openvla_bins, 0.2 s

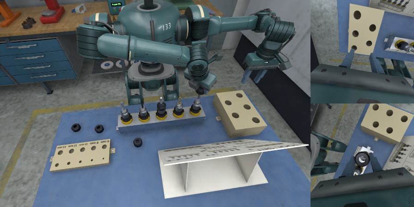R 194 -64 646, 33 35 88, 70 53 -47, 41. L 411 -102 661, 3 64 77, -100 6 -1, 46. Base. Camera 690, -3 -64 -77

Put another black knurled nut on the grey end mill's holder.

128 133 134 128 128 128 70 128 128 128 128 128 128 106 128 128 128
